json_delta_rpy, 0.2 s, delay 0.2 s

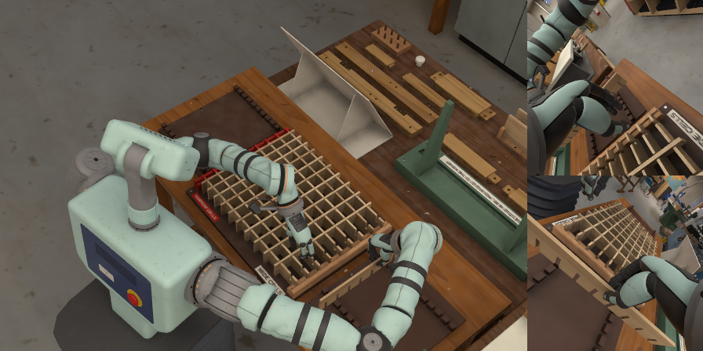R 431 -378 119, -9 -5 -99, 20 98 -7, 2, tips 13 32 104, 18 46 105, 4 47 105. L 310 -222 153, 0 0 -100, 20 98 0, 20, tips 12 -23 105, 18 -55 105, 4 -56 105. Base. Camera -418 -753 1585, 46 41 -78, 66 -75 0

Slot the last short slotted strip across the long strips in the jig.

{"right": {"position": {"x": 8.1, "y": 43.6, "z": -1.4}, "rotation": {"roll": 0.0, "pitch": 0.2, "yaw": 0.0}, "grip": 0.00}, "left": {"position": {"x": 0.5, "y": 0.5, "z": -2.9}}}
